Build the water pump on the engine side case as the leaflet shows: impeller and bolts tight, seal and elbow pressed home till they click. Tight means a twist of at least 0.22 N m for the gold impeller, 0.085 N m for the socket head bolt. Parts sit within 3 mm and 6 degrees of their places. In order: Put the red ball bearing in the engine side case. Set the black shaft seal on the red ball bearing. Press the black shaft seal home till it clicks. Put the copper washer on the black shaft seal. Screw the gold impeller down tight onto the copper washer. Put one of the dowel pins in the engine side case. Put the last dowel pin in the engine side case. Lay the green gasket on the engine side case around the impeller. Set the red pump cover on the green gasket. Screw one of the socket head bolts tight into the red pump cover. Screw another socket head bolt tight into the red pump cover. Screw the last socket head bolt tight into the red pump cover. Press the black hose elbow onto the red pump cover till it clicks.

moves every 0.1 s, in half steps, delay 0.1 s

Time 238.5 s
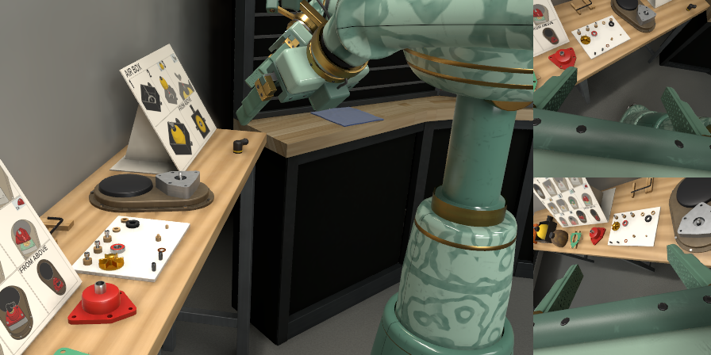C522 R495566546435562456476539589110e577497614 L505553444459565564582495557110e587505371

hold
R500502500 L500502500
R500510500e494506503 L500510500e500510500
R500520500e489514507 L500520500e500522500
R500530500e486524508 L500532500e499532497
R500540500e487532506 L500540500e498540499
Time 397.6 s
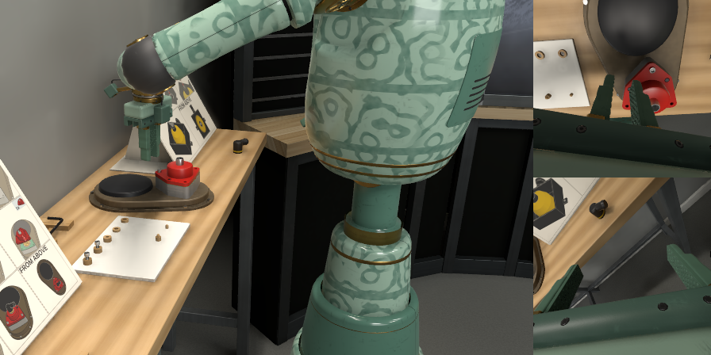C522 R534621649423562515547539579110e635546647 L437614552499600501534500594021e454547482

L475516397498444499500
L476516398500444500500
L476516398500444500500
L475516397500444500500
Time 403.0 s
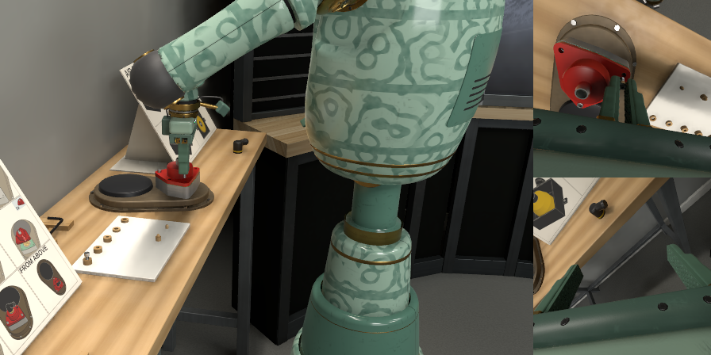C522 R534621649423562515547539579110e635546647 L457620556499600500502500400008e457553484

L504506498
L504510498
L501510498
L500512500
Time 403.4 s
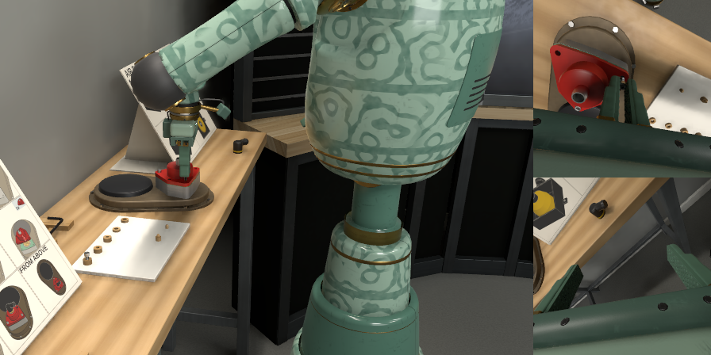C522 R534621649423562515547539579110e635546647 L457622556499600500502500400008e458554484

L500510500
L500510500
L500510500
L500512500
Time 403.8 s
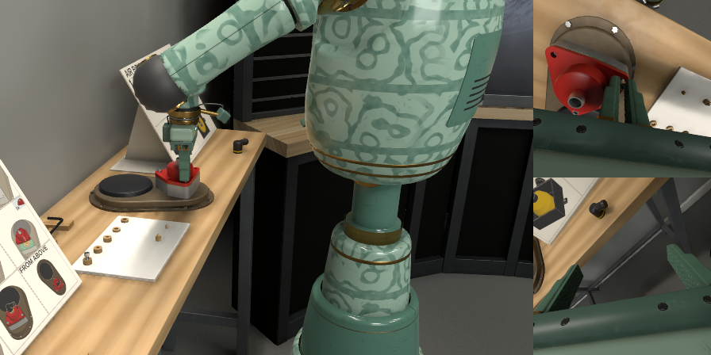C522 R534621649423562515547539579110e635546647 L457625556499600500502500400008e458555484

hold
hold
L501502498500546500500
L501500498500592500500
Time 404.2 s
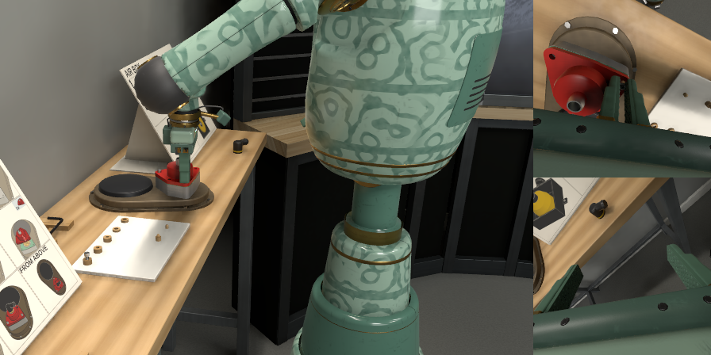C522 R534621649423562515547539579110e635546647 L457626556499600501491501400008e459556484

L499500497500610500500
L499500497500608500500
L499500497497608501500
L499500497497608501500
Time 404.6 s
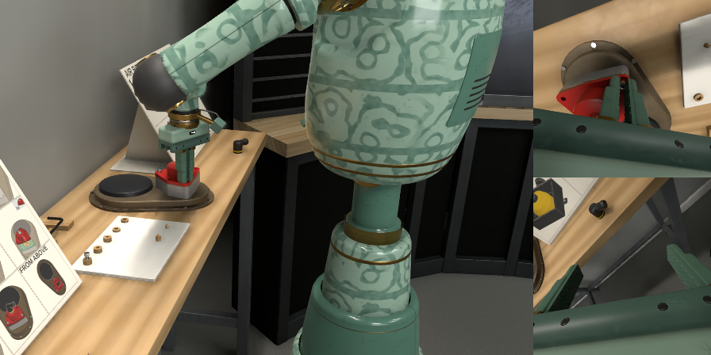C522 R534621649423562515547539579110e635546647 L458626556499600501423500436008e458554485

L498500496499608502500
L498500496500608500500
L498500496499608502500
L498500496499608502500
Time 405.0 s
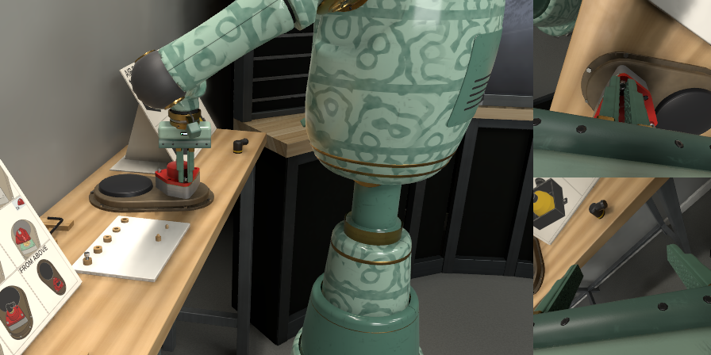C522 R534621649423562515547539579110e635546647 L458626556500600501400500509008e457553485

L496500495499608502500
L496500495499608502500
L496500495499608502500
L495500497499608502500
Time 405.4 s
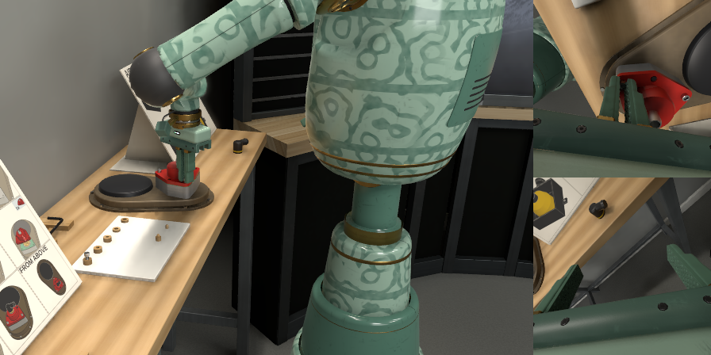C522 R534621649423562515547539579110e635546647 L458626556500600501435499576008e456552485

L495500497499608502500
L495500497499608502500
L495500497499608502500
L494500499499606502500
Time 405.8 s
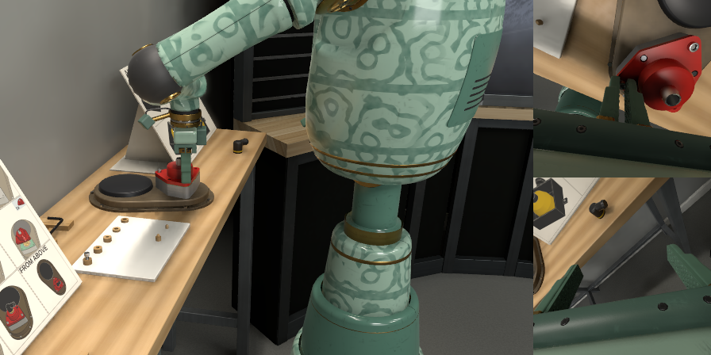C522 R534621649423562515547539579110e635546647 L458626556500600500507500600008e456551486

L494500499501608503500
L494500499501608503500
L494500499499608502500
L494500499500606500500
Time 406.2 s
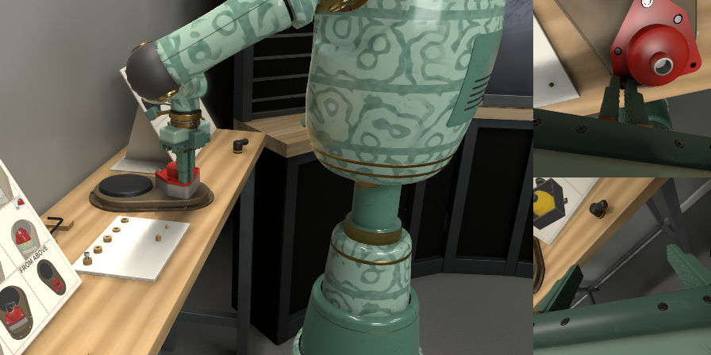C522 R534621649423562515547539579110e635546647 L458626556500600500575500566008e455550486

L495500501500608500500
L495500501502608501500
L495500501502608501500
L497500501499600502510
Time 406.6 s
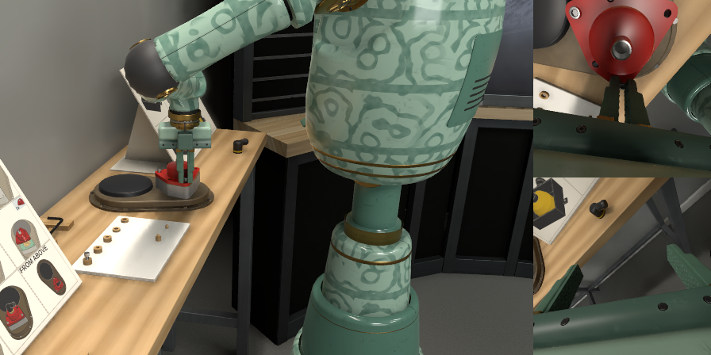C522 R534621649423562515547539579110e635546647 L458626556500600500600500494008e454549486

L497500501499564502504
L497500501500518500500
L500500500502458501500
L500498500502412501500
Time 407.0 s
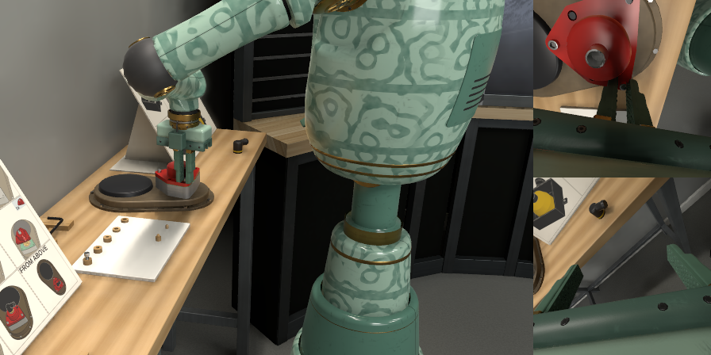C522 R534621649423562515547539579110e635546647 L457626556499600500598501479012e454549486

L500498500500390500500
L500500500500386500500
L500500500500386500500
L498498499502386501500
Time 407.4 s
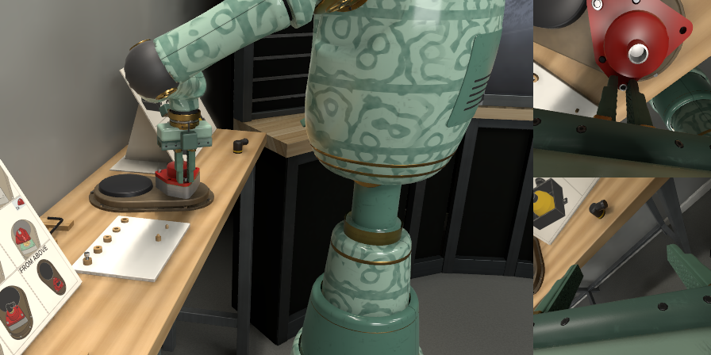C522 R534621649423562515547539579110e635546647 L458626556500600500583500556012e455550486

L498498499500386500500
L500498500500386500500
L500500500499386502500
L500500500499386502500
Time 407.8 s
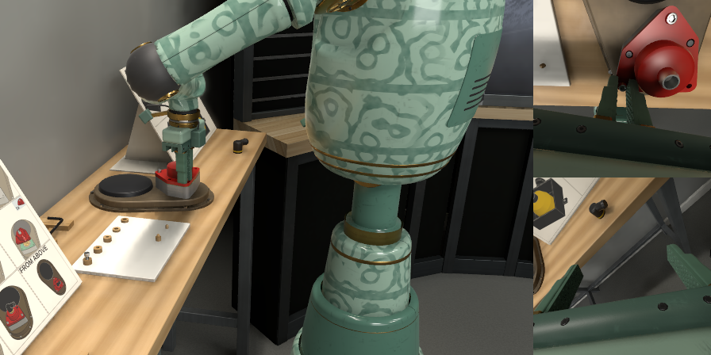C522 R534621649423562515547539579110e635546647 L457626556499600500514500599012e455551486

L500498500500386500500
L500498500500386500500
L501500498500386500500
L501500498500386500500
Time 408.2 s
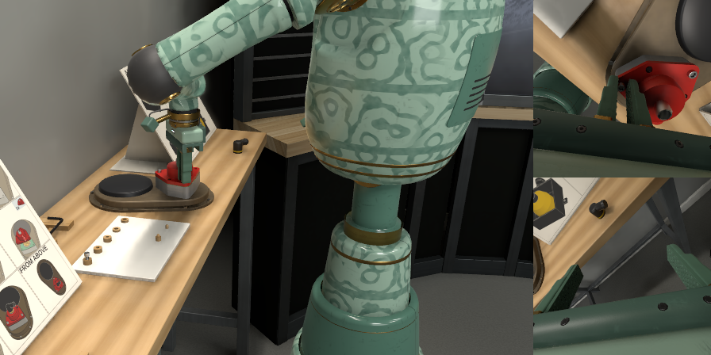C522 R534621649423562515547539579110e635546647 L457626556500600500437500577012e456552485

L500498500500388500500
L500498500500386500500
L502498501500386500500
L500498500500386500500
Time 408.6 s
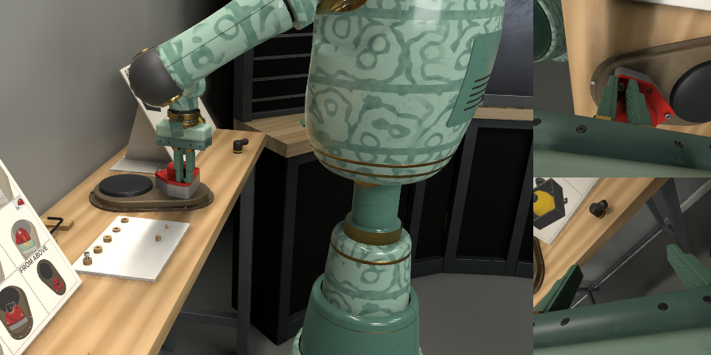C522 R534621649423562515547539579110e635546647 L457625556500600500400500506012e457553485

L500500500500388500500
L500500500499384502500
L499498502499386502500
L499498502502386501500
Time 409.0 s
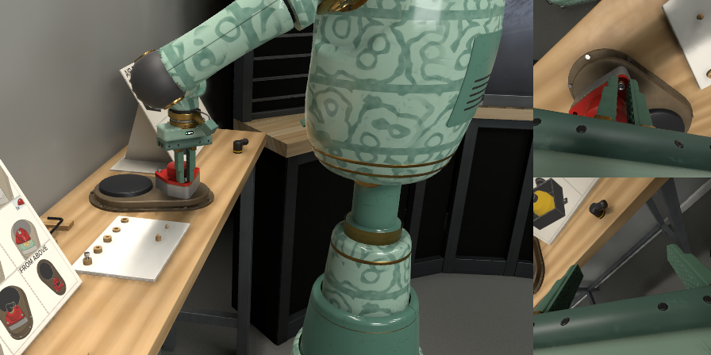C522 R534621649423562515547539579110e635546647 L457625556499600500428499431012e457554485

L500500500502386501500
L501500498500386500500
L501498498500384500500
L500498500500386500500
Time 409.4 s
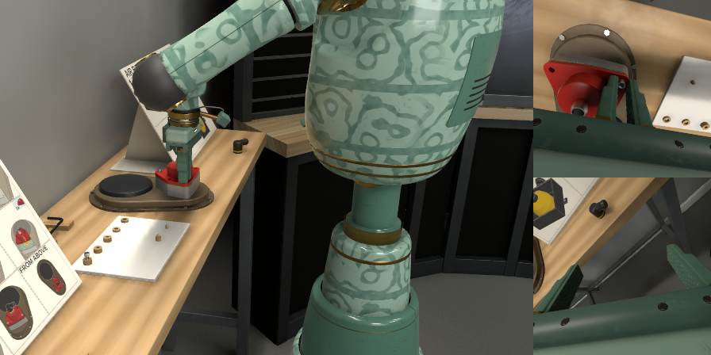C522 R534621649423562515547539579110e635546647 L457625556499600500503500400012e458555485

L500498500502386501500
L500500500502394501500
L501500498500432500500
hold
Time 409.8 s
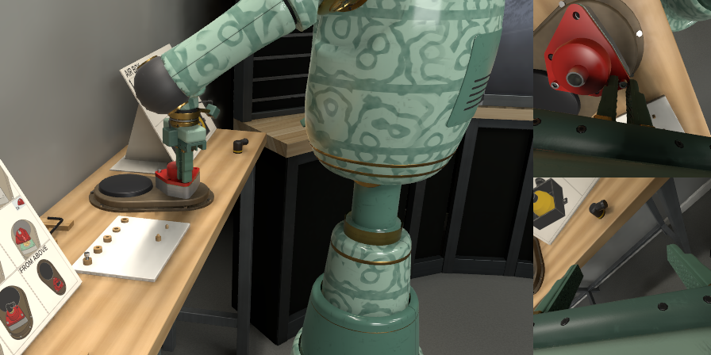C522 R534621649423562515547539579110e635546647 L457625556499600500566501425012e459556484

hold
L500498500500500500488
hold
hold
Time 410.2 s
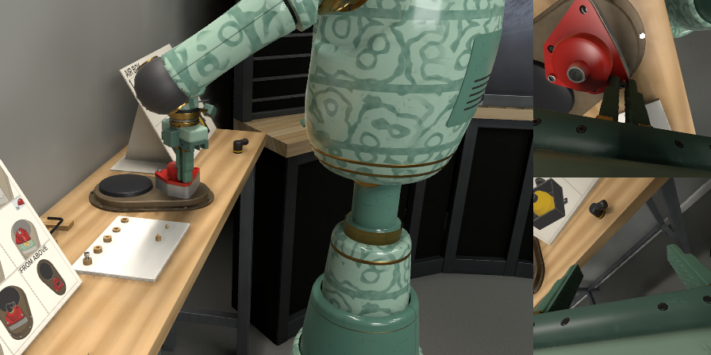C522 R534621649423562515547539579110e635546647 L457625556500600500568500427008e459556484

hold
hold
hold
L500500500502516501500
